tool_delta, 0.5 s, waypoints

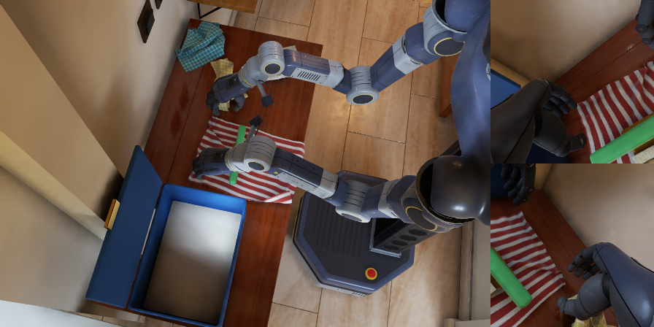R -32 1137 631, -5 100 -1, -98 -5 -19, 44, tips 15 18 124, 21 77 125, 4 76 125, -13 77 122, -28 79 109. L -64 1139 445, -5 100 1, 97 5 -22, 43, tips 15 -18 125, 21 -76 126, 3 -76 125, -12 -77 122, -28 -78 109. Base. Camera 1233, 2 93 37, 100 -2 0

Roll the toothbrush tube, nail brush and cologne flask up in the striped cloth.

R502527522502507509480t501510498i499493500m500495500r500496500l500496500 L502467521497507501484t500491498i500505499m501504499r500504500l500504500 B500500500
